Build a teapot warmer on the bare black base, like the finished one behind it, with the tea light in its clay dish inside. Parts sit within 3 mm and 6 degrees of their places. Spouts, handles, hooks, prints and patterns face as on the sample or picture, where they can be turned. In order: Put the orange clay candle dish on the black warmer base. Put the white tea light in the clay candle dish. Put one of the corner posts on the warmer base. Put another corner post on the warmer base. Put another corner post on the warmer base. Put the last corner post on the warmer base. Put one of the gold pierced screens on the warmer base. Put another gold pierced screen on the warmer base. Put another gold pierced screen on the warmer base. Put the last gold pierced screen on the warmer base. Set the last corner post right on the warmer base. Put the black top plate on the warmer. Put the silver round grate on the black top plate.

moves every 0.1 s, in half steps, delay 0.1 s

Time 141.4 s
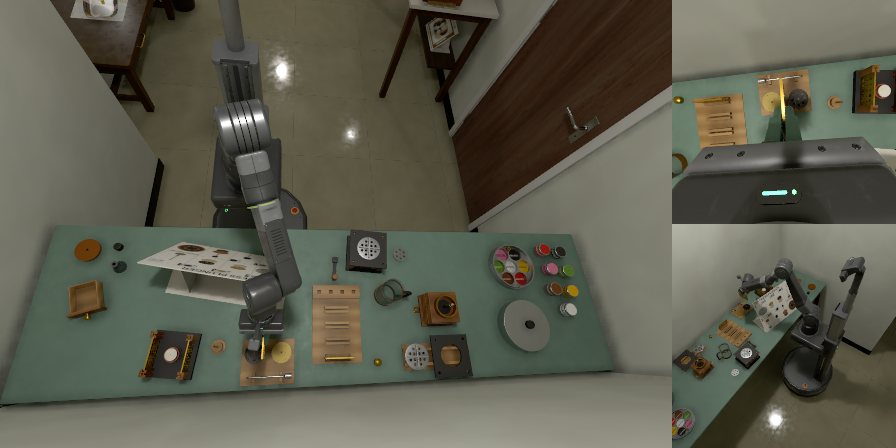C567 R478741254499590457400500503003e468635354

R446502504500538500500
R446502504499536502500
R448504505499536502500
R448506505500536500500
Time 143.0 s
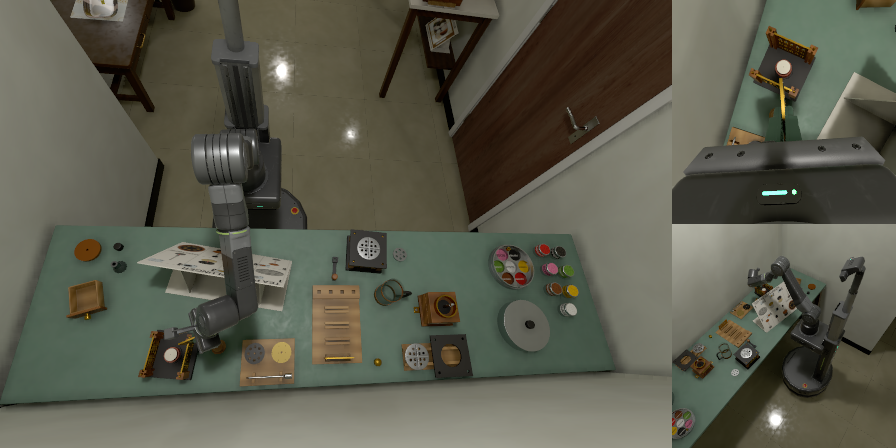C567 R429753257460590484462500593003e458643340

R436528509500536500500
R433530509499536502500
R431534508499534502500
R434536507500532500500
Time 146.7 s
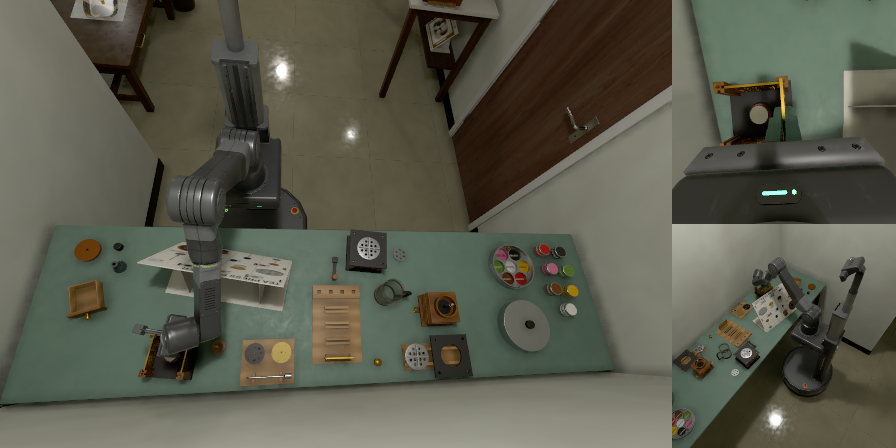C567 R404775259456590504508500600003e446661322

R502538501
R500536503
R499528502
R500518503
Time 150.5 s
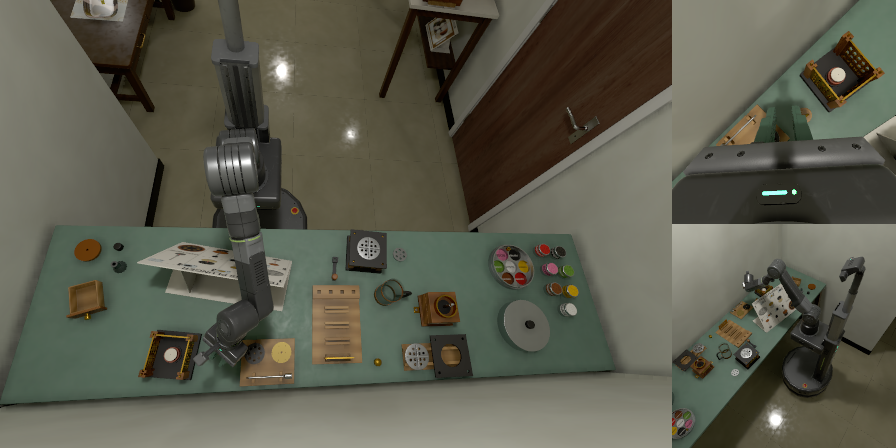C567 R449755241471586458419500558022e463647336

R549488489497464500500
R549488489496464502500
R550488491496462502500
R550490493497462500500
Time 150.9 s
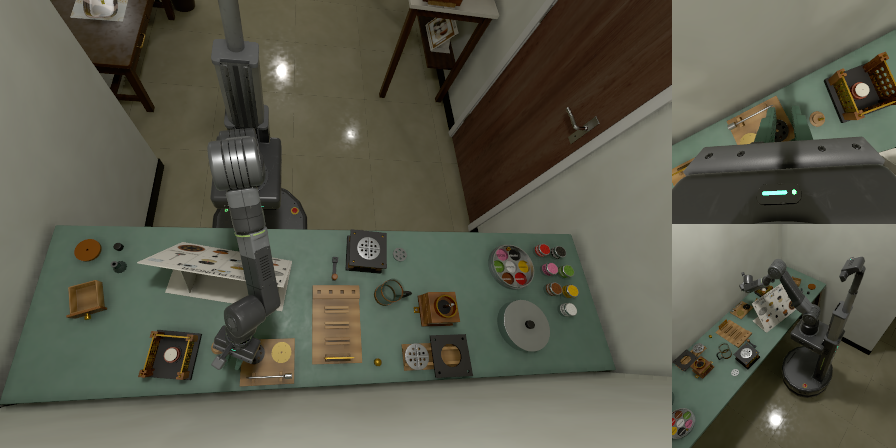C567 R461752238484585449404500529022e466645340

R548490494497464500500
R549492495497464500500
R552494495498462499500
R552496495497462498500
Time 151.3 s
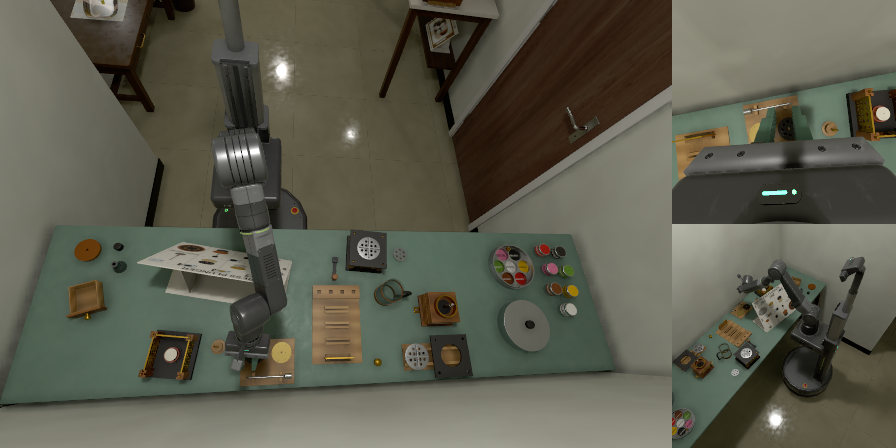C567 R471751237497584445400500504022e467644341

R551498496496464499500
R550498498497464500500
R551500499497462500500
R551502499497462500500
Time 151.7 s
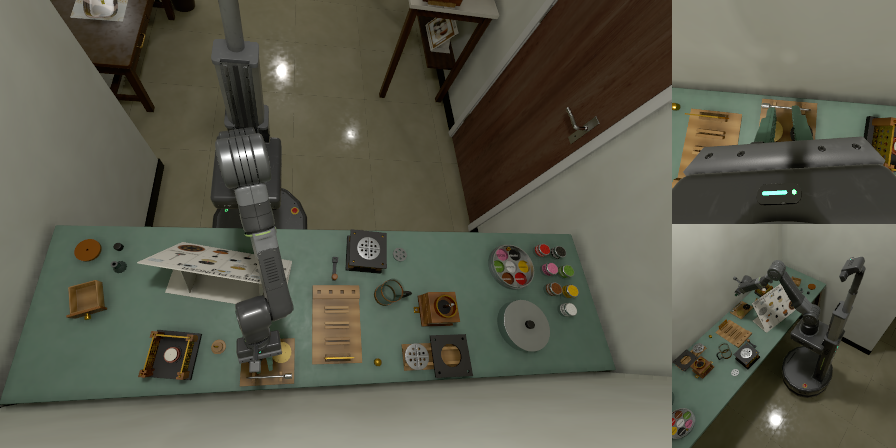C567 R484751236516582445404500472022e469645341

R550504501498462499500
R552504502497462498500
R552506502497462498500
R553510503498462499500
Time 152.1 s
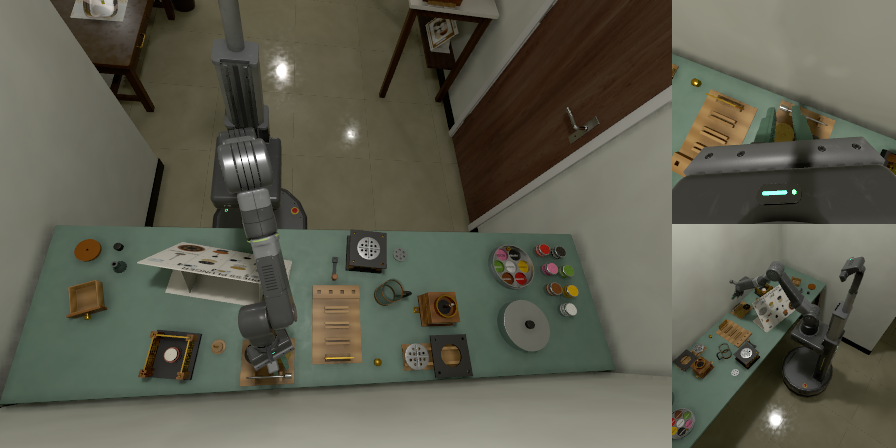C567 R495752235530581449414500449022e470646339

R552512505498462499500
R551514506497462498500
R551518506497462498500
R551520506498462496500
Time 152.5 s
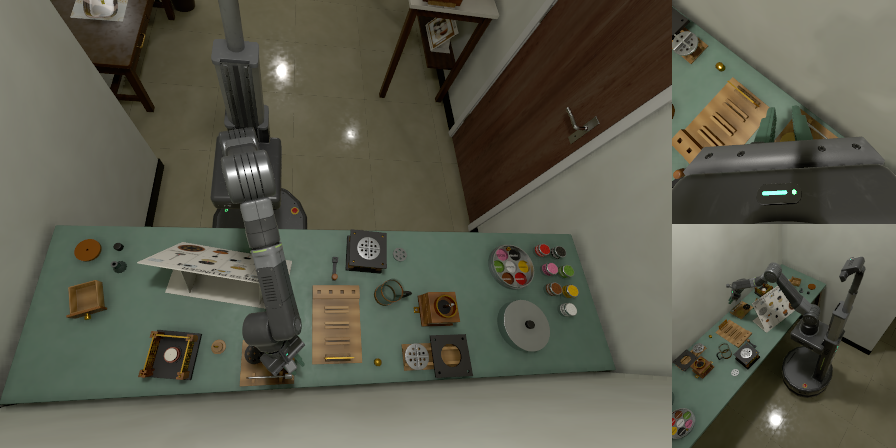C567 R507755236544580459432500427022e472650335

R552522507500462497500
R552524507498462499500
R554528511498462496500
R554530511498464496500
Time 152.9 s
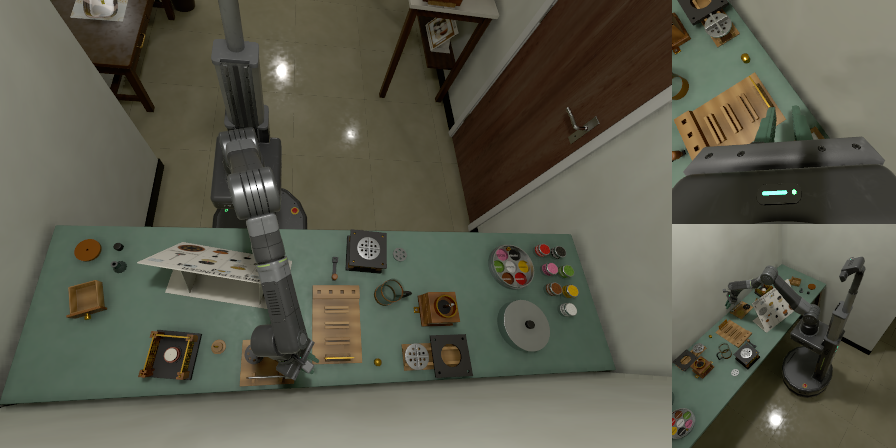C567 R519761237555579473456500410022e474657329

R554534511498464496500
R556540513500462497500
R557546514500464497500
R555546514500468497500
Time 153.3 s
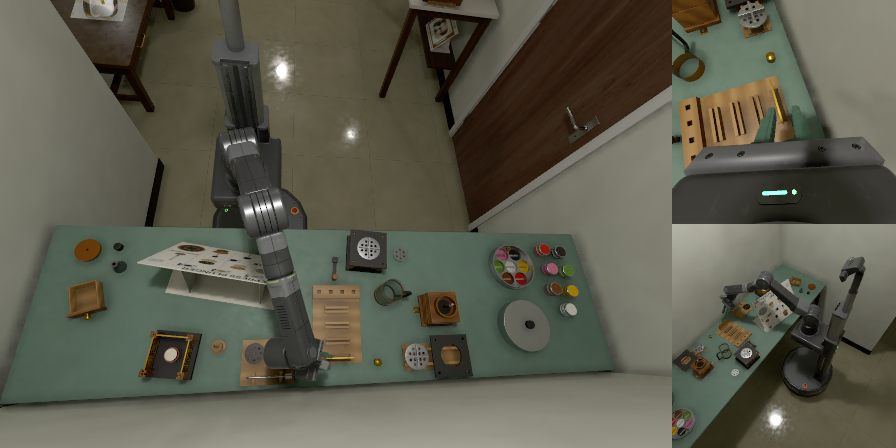C567 R531770240563577490484500401022e479668322

R546542512500474497500
R536536510500482497500
R520522507500490497500
R506510505500496500500
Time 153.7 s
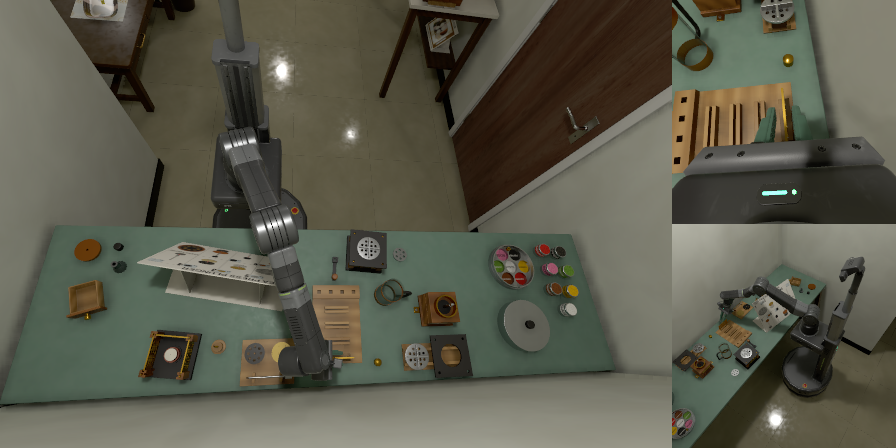C567 R541779242565576501501500400022e485679317

R500502503500498500500
R499500502
hold
hold
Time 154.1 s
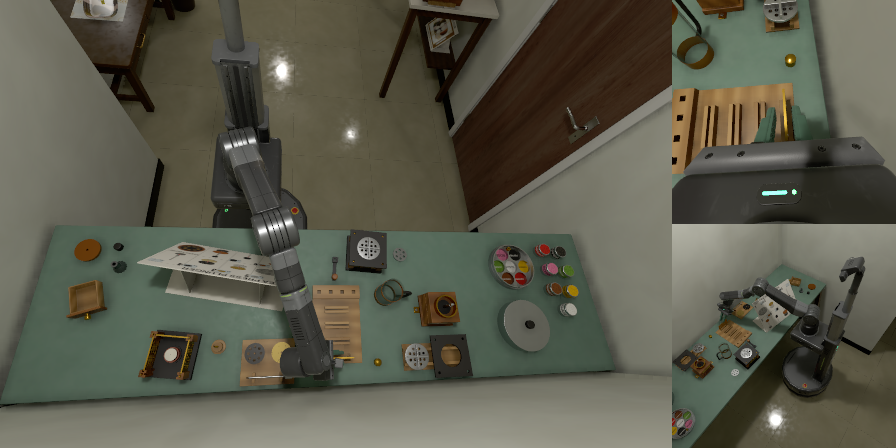C567 R542780242565576502503500400022e486681316

hold
hold
R496498502
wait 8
R499508502
R502522501
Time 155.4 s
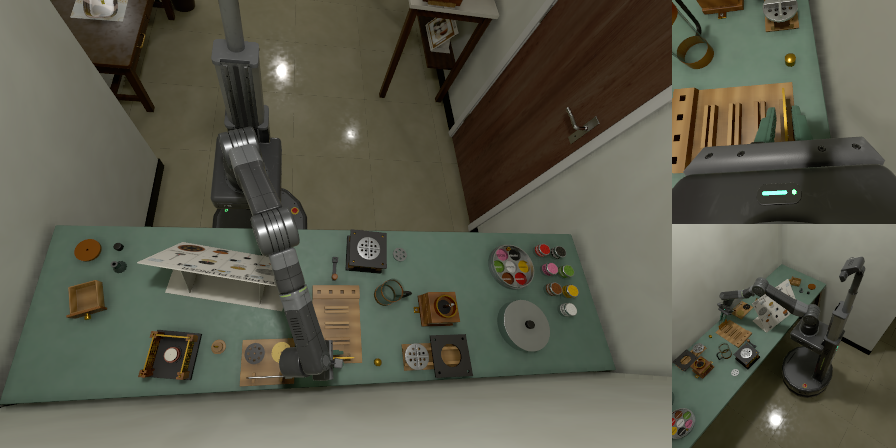C567 R541780242565576502503500400022e485681316

R504532501
R506534502
R506524502
R503514502
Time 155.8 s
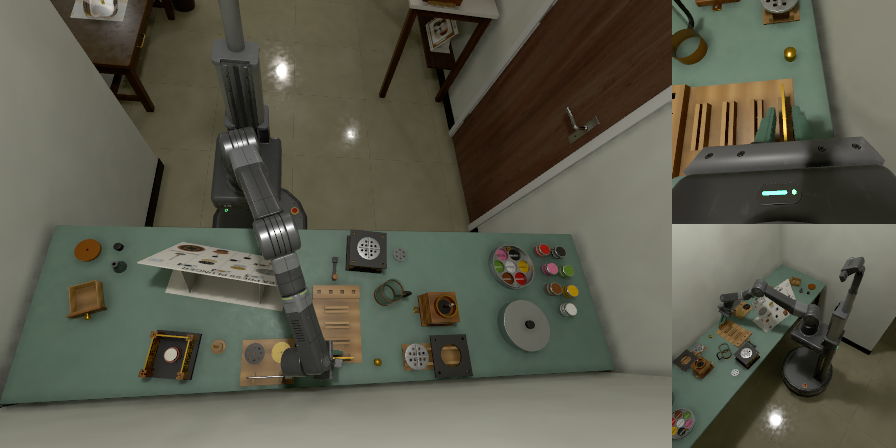C567 R542787242565576502503500400022e487685314

R500504503
R499500502
hold
hold
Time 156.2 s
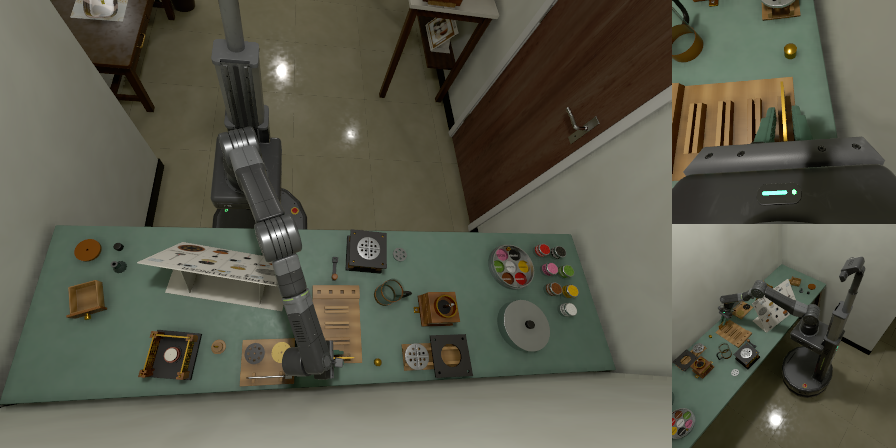C567 R543789242565576502503500400022e487687314

R498498503500500500478
hold
R499498502
hold
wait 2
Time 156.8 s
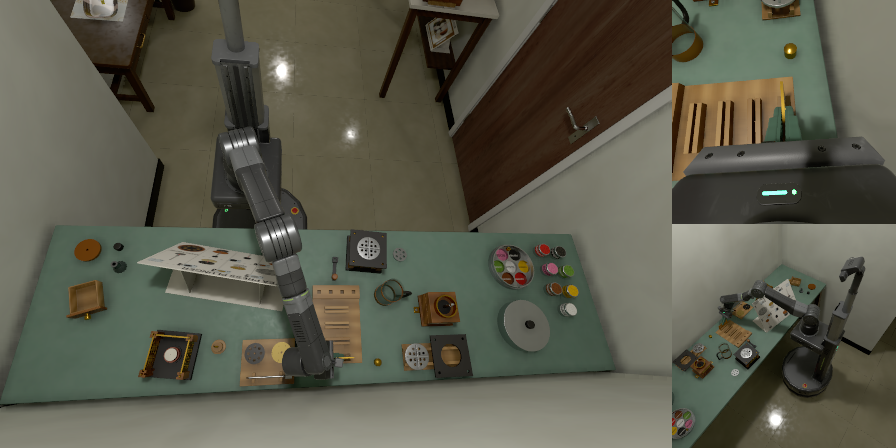C567 R543789242565576502503500400003e487687314

hold
R499492502
R499486502
R499474502
R496466502
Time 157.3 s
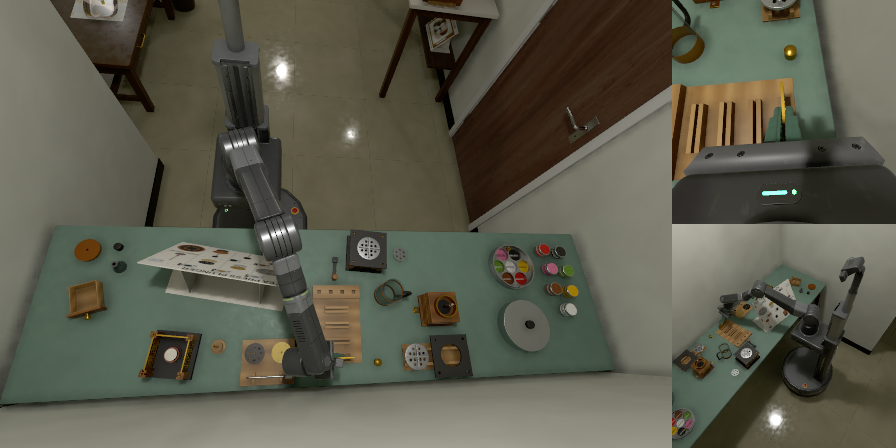C567 R543787242565576502503500400003e487686314

R491456506
R481450511500502500500
R465440519
R448434528
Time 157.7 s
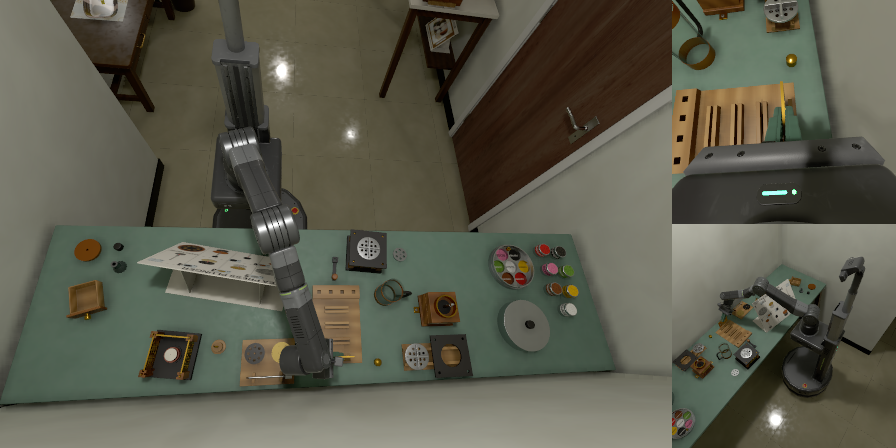C567 R541778244565576501502500400003e485679317

R433436534500502500500
R428440538
R425444538500502500500
R427448540500502500500
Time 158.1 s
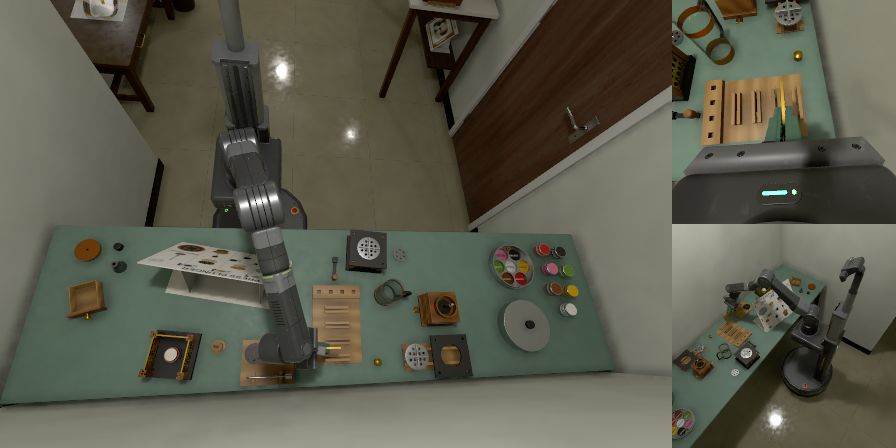C567 R526764251565576500500500400003e477664324

R439452534
R456456524
R477468513
R491482506
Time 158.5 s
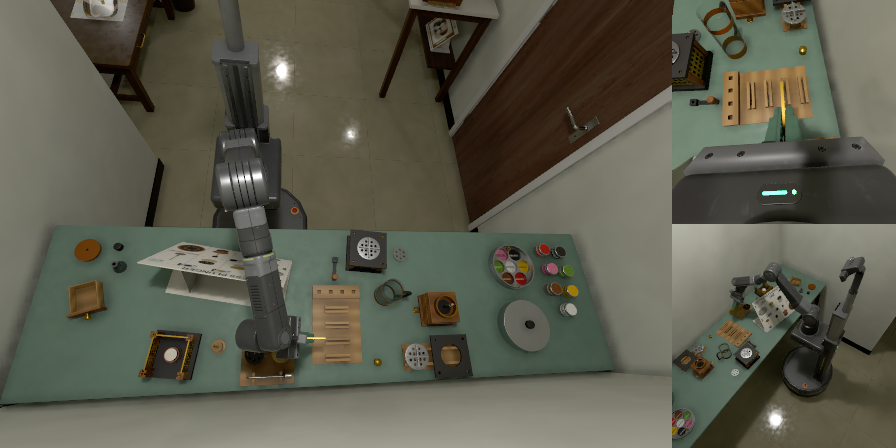C567 R514754257565576499499500400003e469653331

R498492503500502500500
R499496502
hold
hold
hold
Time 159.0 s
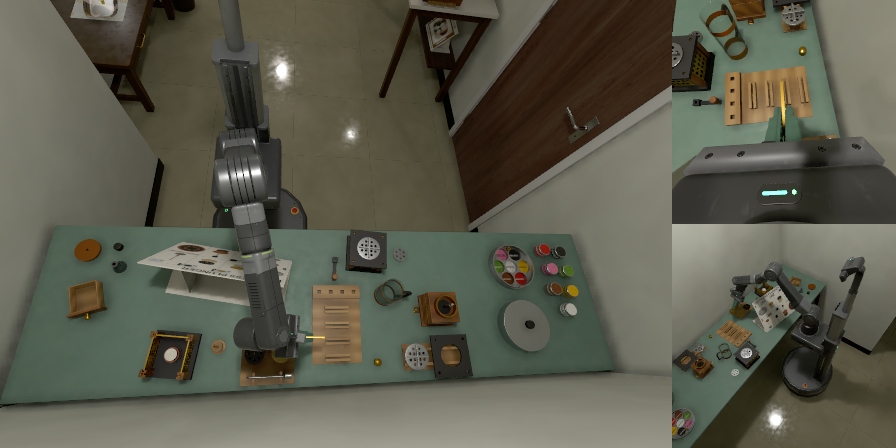C567 R514753257565576499499500400003e468651333

hold
B500497500
B499490500
B497479500
B496467499
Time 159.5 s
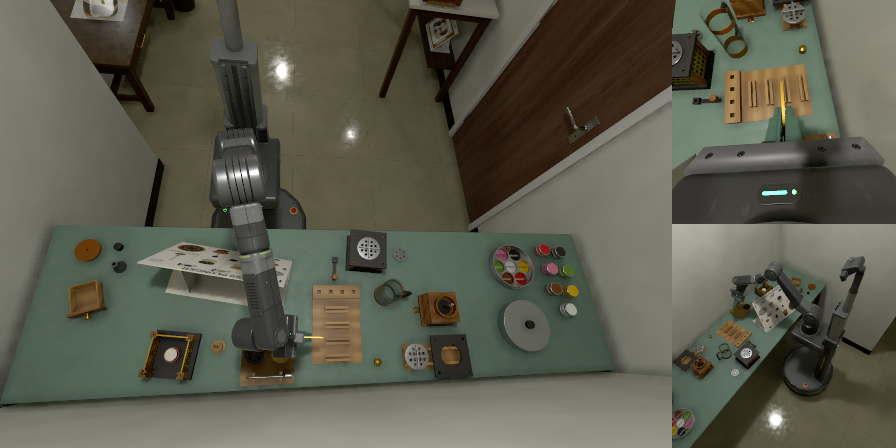C567 R511753257564576499499500400003e466651333

B495457499
B494449499
B493443499
B492439499
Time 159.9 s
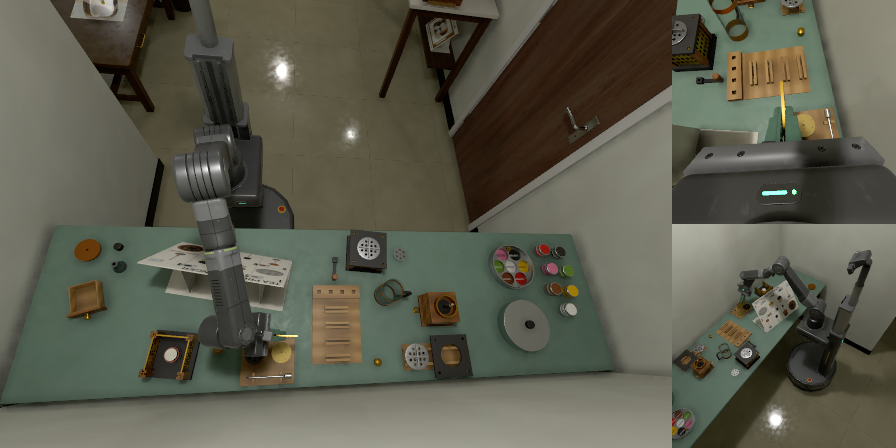C567 R490753259565576499498500400003e448651334

B492437500
B492437500
B493439499
B493443499
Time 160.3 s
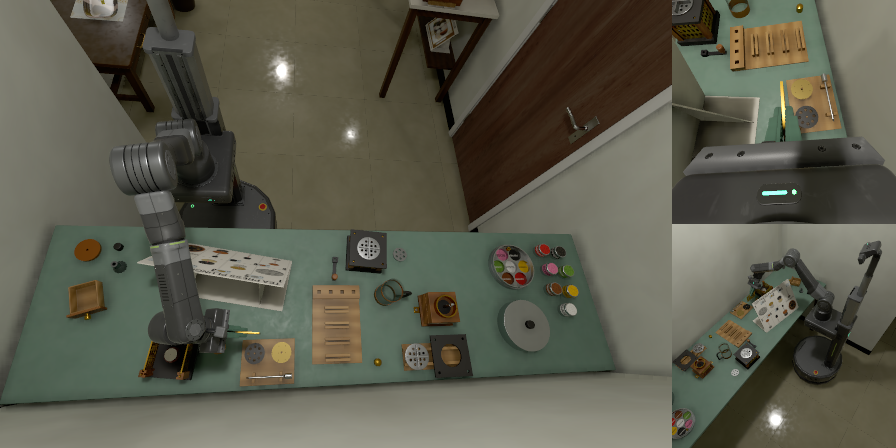C567 R461753261565576499498500400003e420651336

B494449499
B495457499
B496466499
B497477500
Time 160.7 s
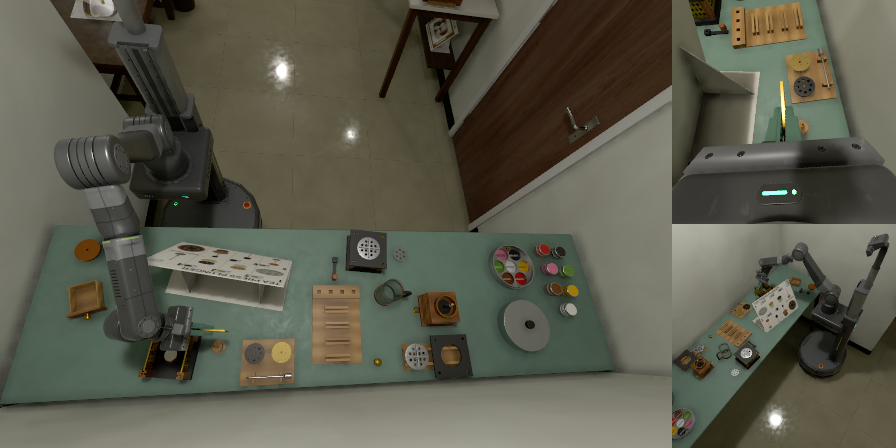C567 R439753262565576499498500400003e396651338

B498488500
hold
hold
hold
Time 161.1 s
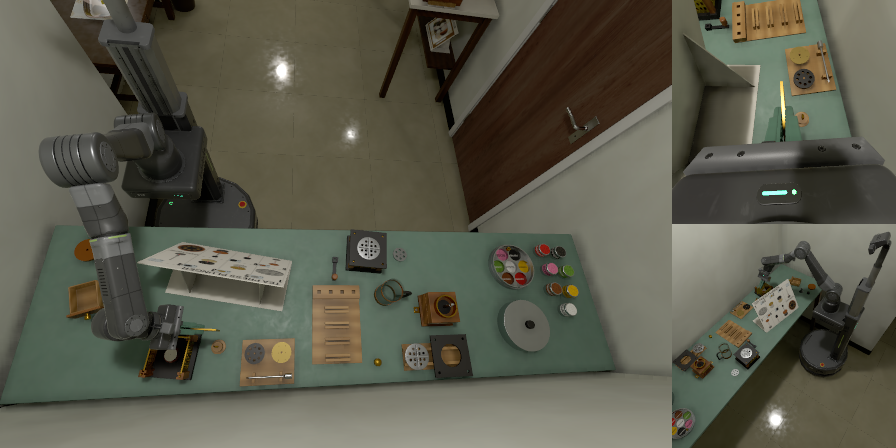C567 R435753263565576499498500400003e390651339

hold
hold
R497494500
R494492495
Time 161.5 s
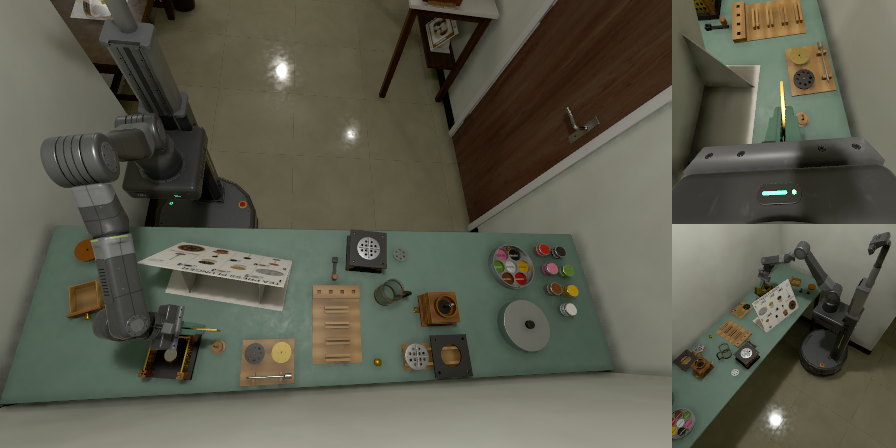C567 R435753263565576499498500400003e390651339

R481496483
R468504470500502500500
R451512455
R441518442498504499500
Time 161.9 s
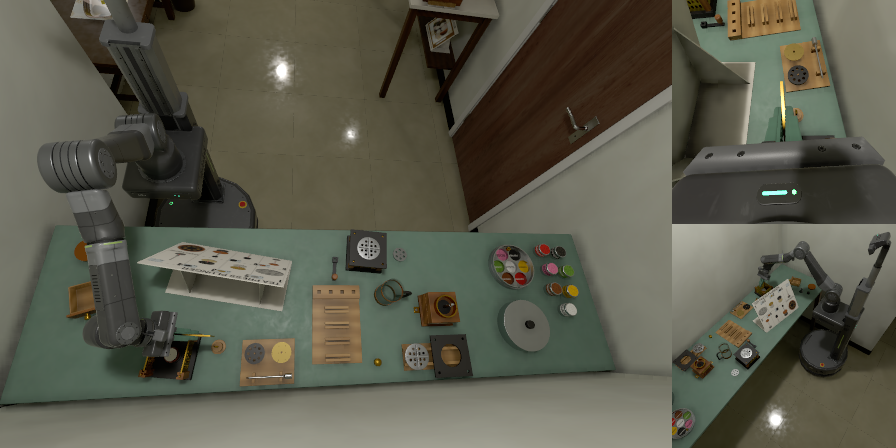C567 R428754256564576498497500400003e387655334

R433524433498506499500
R428526430500506500500
R431524432500504500500
R436524439498504499500
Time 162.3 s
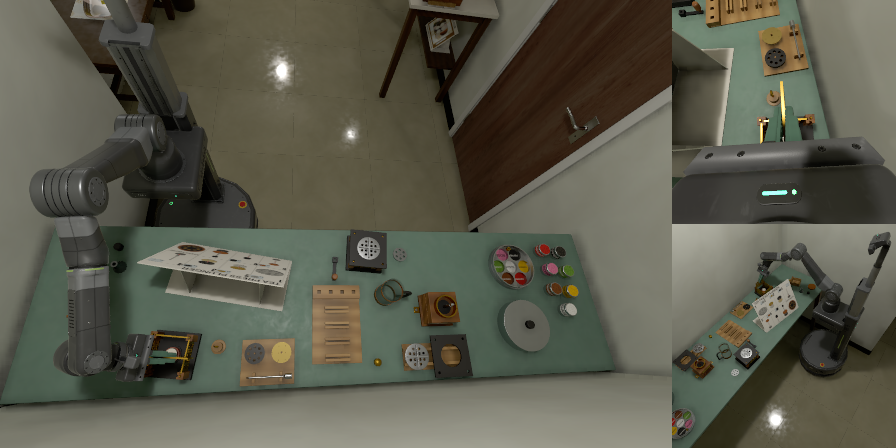C567 R413760240565576496493500400003e379667324

R451524452
R464522468500502500500
R482514484
R494508495
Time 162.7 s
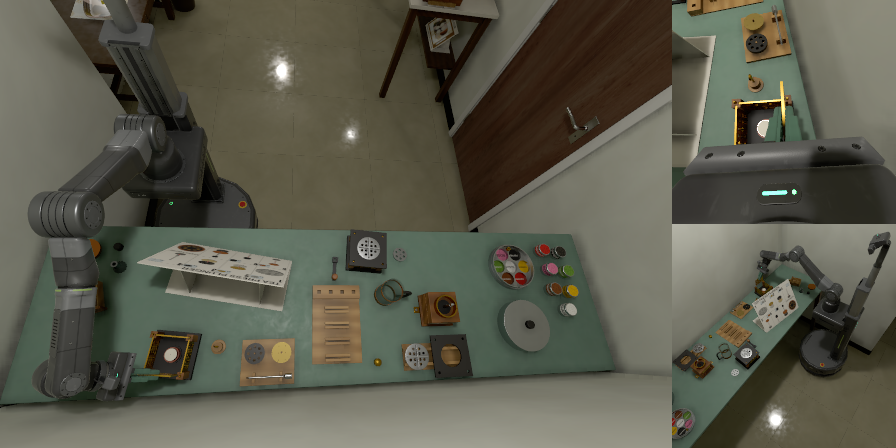C567 R405765232565576495492500400003e375675318

hold
hold
hold
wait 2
R503498502
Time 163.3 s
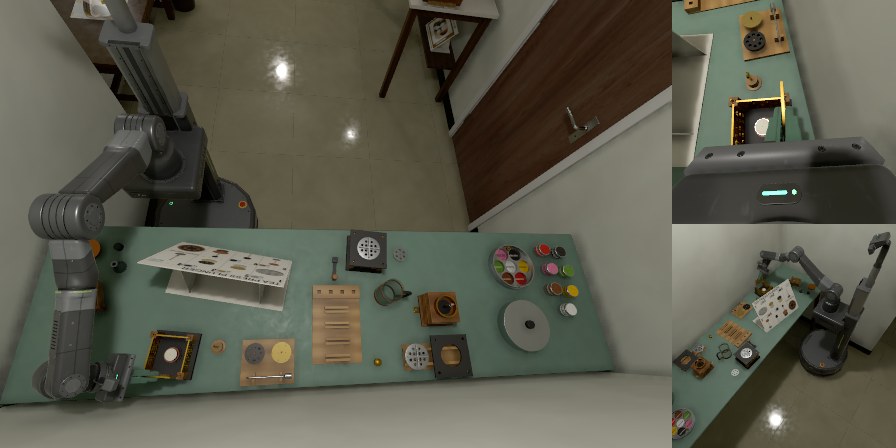C567 R404766232565576495492500400003e375676318

hold
hold
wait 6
R497504500
R494510501500498500500
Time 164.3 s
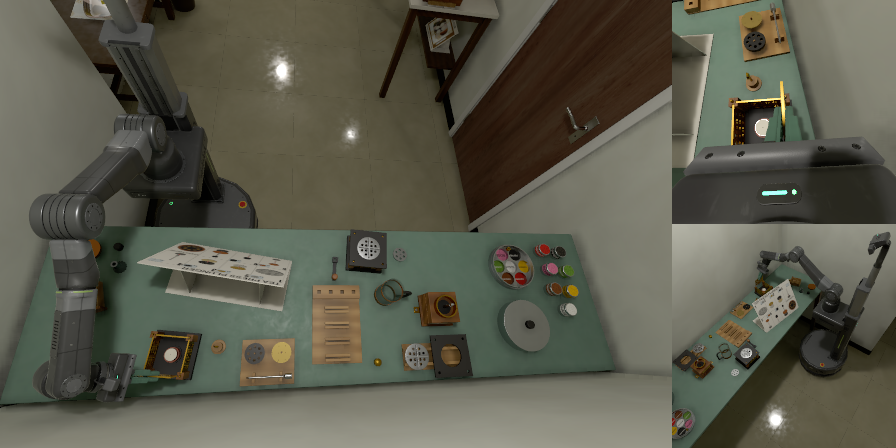C567 R405766232565576495492500400003e375676318

R494514501
R497512500500498500500
R500512503
R500510503
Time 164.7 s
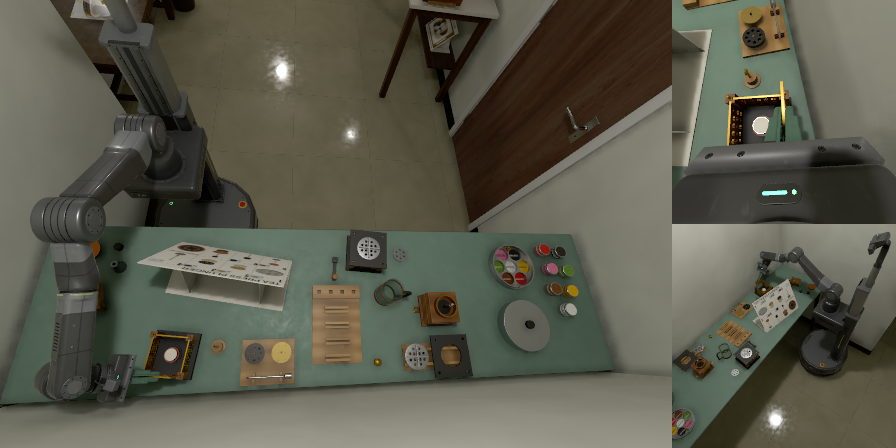C567 R404769231565576496493500400003e375679316

R500508503
R499506502
hold
hold
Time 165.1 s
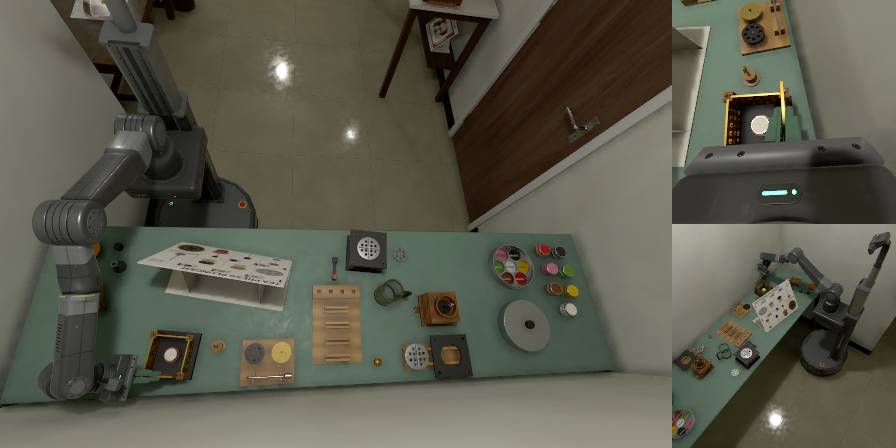C567 R404771231565576496493500400003e375680316

R500498503
hold
hold
R500506503
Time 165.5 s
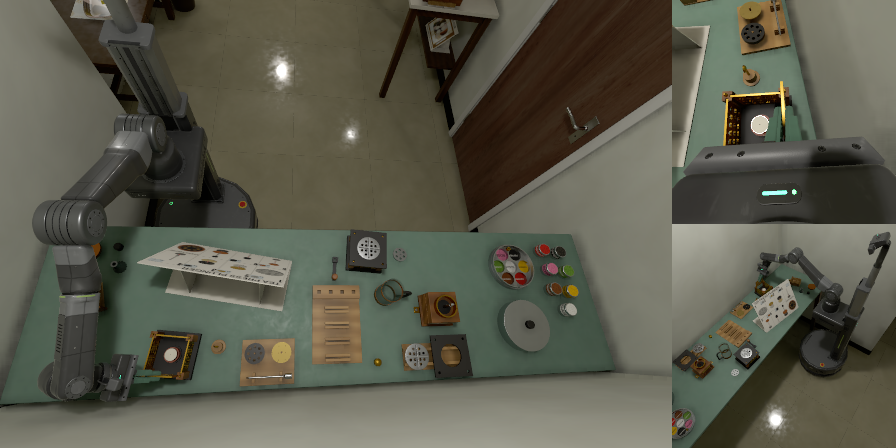C567 R404771231565576496493500400003e375680316

R500514503
R500522503
R499526502500502500500
R500526503
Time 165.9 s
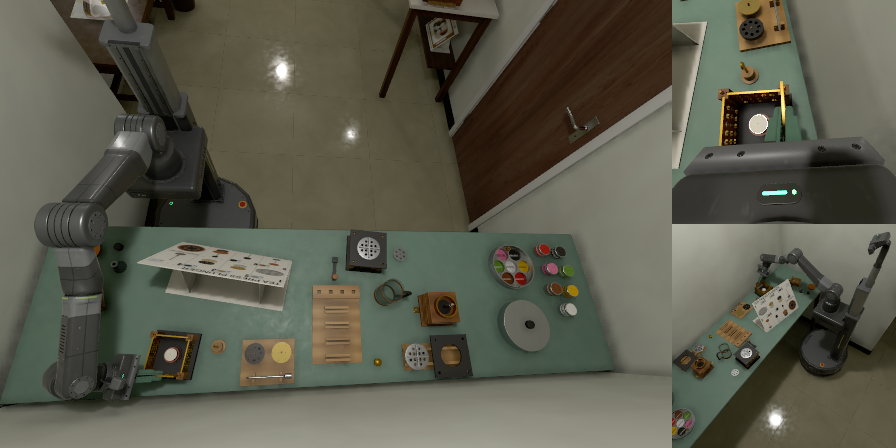C567 R404775231565576496493500400003e375682315

R500526503
R500526503500502500500
R500526503
R500522503
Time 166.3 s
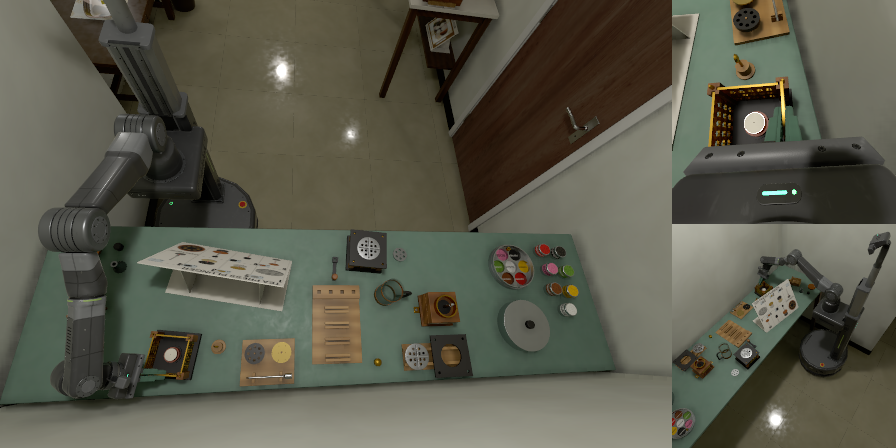C567 R404782232565576495492501400003e375685313

R500516503498502499500
R500512503
R499508502
hold
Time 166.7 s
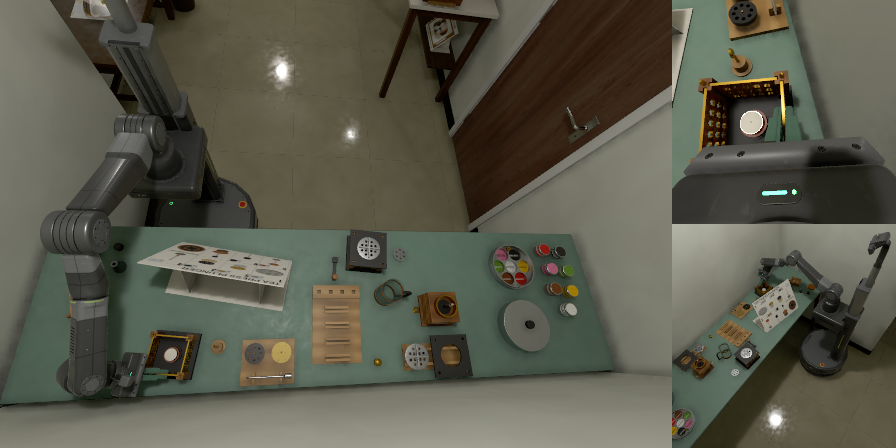C567 R404786232565576494491500400003e375687312

hold
R500504503500500500514
hold
hold
hold
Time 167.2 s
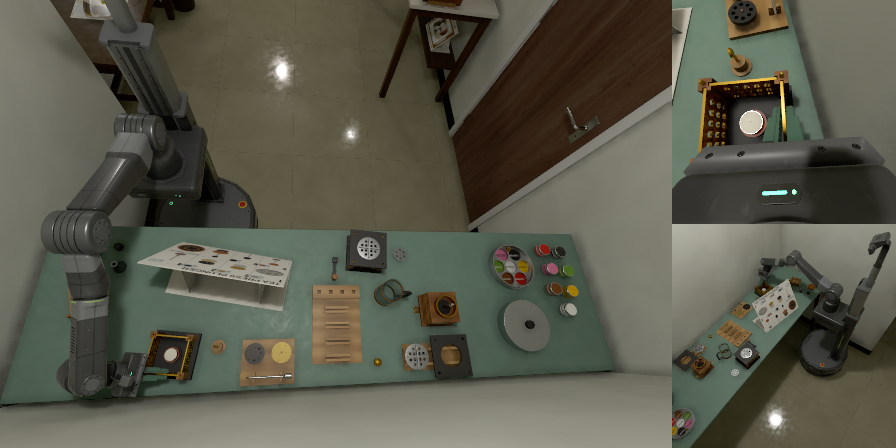C567 R404786232565576494491500400017e375688312

hold
hold
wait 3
R499498502
R499490502
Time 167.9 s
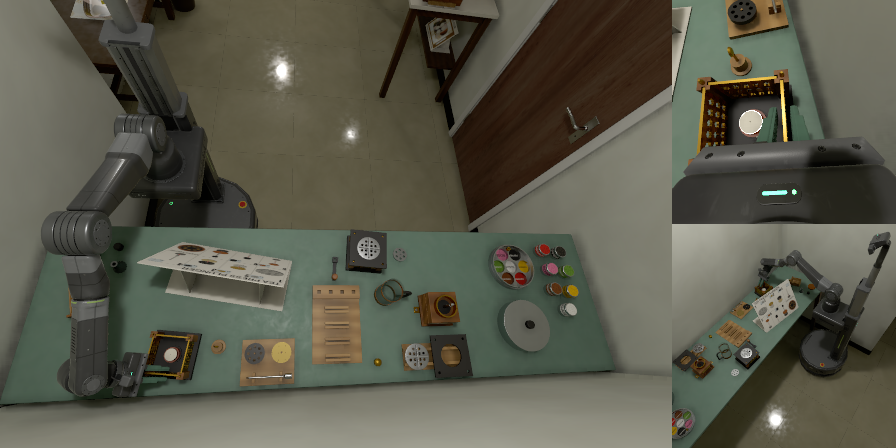C567 R404786232565576494491500400017e375688312

R498482503
R490470503
R480462503
R468466503
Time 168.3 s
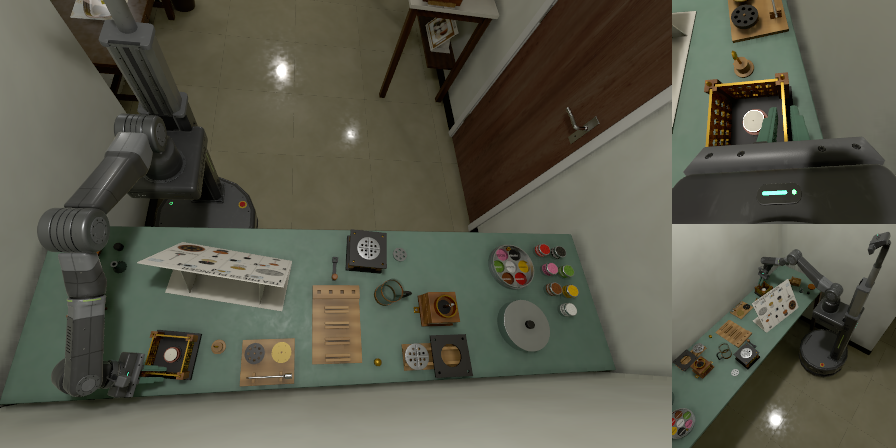C567 R403782232565576494491500400017e374685313

R458476506
R455484506
R459492504500500500496
R469498504
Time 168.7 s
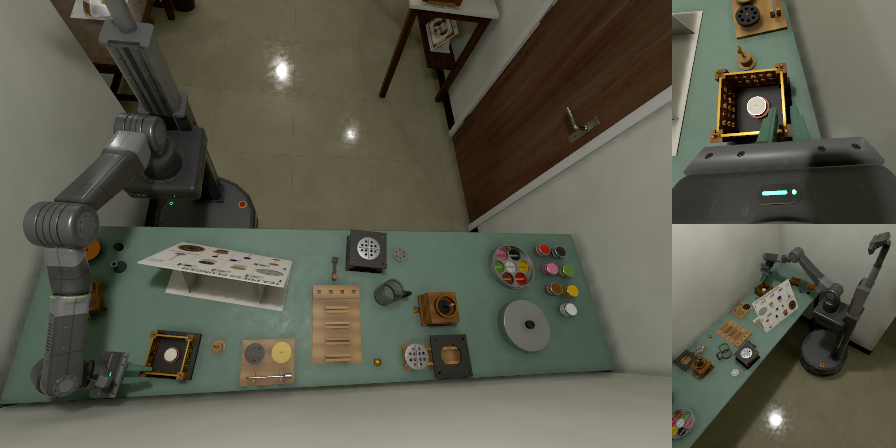C567 R394777232565576494491500400017e370682315

R483500502
R493500502
hold
R499498502500500500496
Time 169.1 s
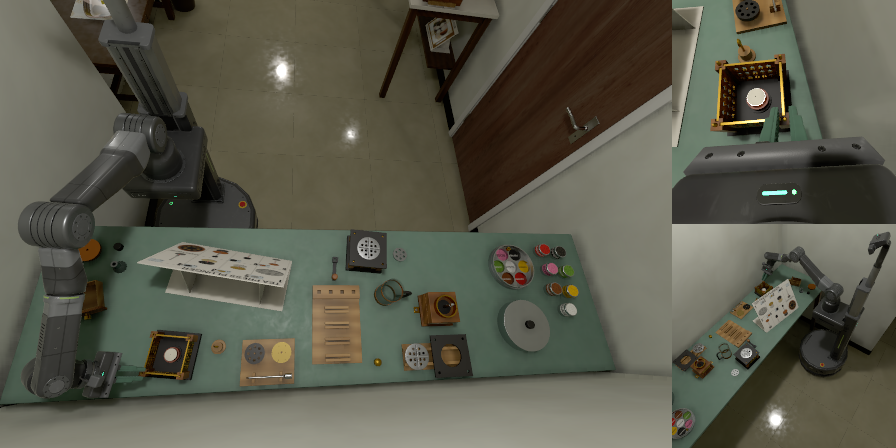C567 R390777233565576494491500400013e367682315

hold
hold
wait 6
R500504503
R500512503
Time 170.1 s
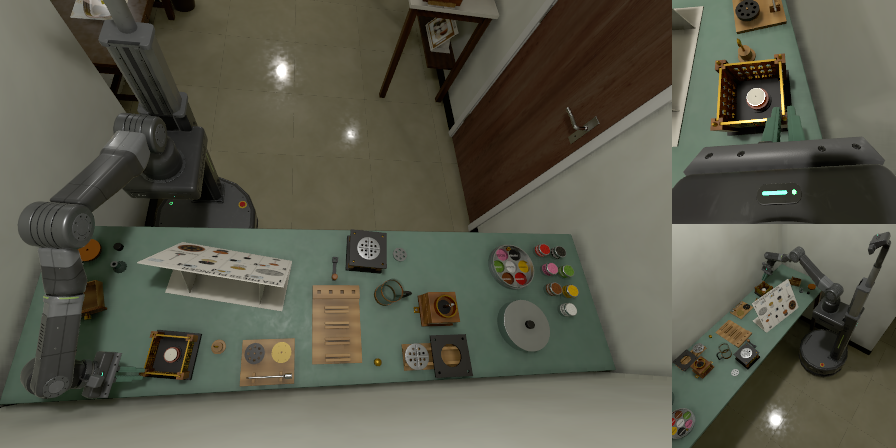C567 R390777232565576494491500400009e367683314

R502516501
R503516500
R503516502
R505520504
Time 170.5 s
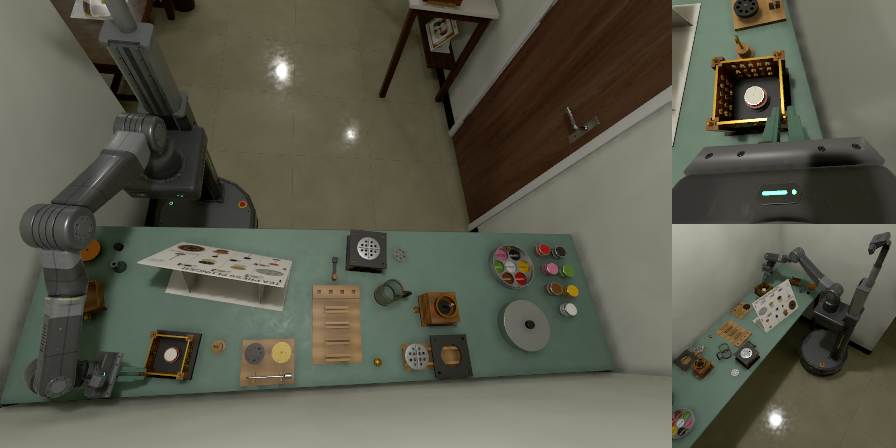C567 R390780232565576494491500400009e367684314

hold
hold
R500512503
R500506503
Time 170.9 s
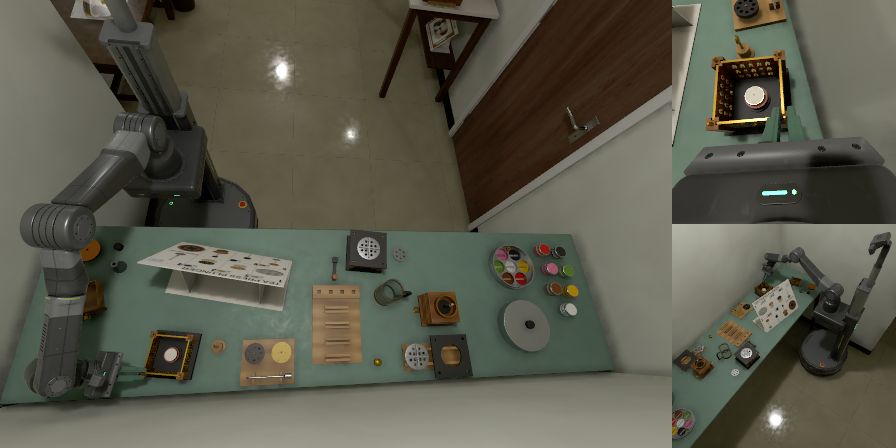C567 R390780232565575494491500400009e367685314

R500496503
R500488503
R500480503
R500478503
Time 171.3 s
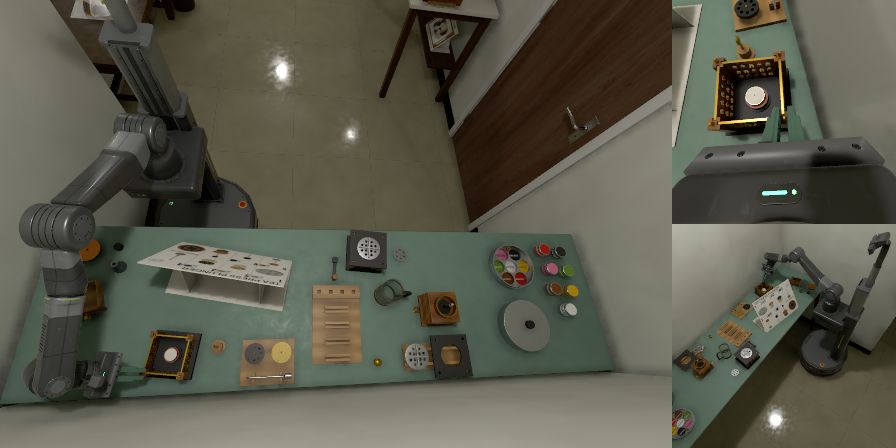C567 R390778232565576494491500400009e367684314

R500486503
hold
hold
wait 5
R500492503
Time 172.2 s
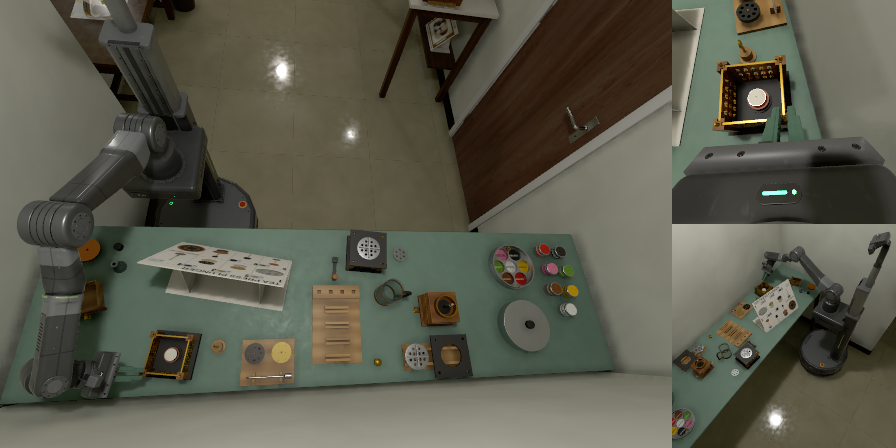C567 R390776233565576494491500400009e367682315

R500484503500500500534
R507476508
R516472515
R537474531
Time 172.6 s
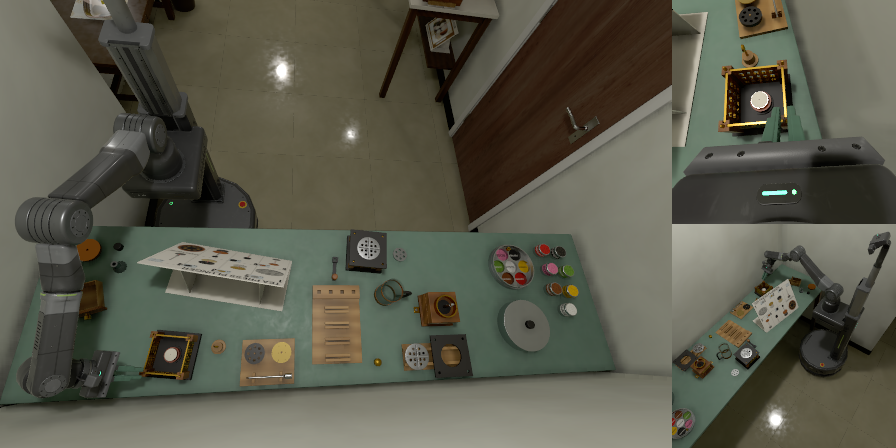C567 R391773234565576494491500400014e367680316

R556482548
R569484561
R574484564500502500500
R576484566
